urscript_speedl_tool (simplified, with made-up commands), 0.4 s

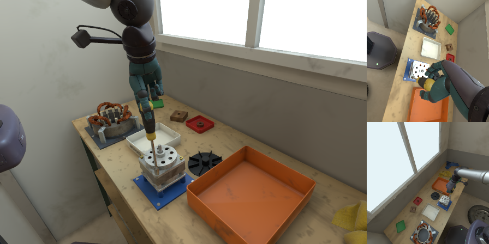R -100 236 440, 15 93 -34, -25 37 90, 44, tips 15 17 125, 23 77 126, 6 77 125, -10 40 66, -21 39 60. Base. Camera 1360, -3 51 86, 100 5 0

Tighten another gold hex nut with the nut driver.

speedl(in_tool([0.005, 0.001, 0.008, 0.06, -0.82, -1.73]), a=5)
rq_move(136)
set_thumb([0.000, 0.000, 0.000])
set_index([0.000, 0.000, 0.000])
set_middle([0.000, 0.000, 0.000])
set_ring([0.000, 0.000, 0.000])
set_little([0.000, 0.000, 0.000])
set_base([0.000, 0.000, 0.000])
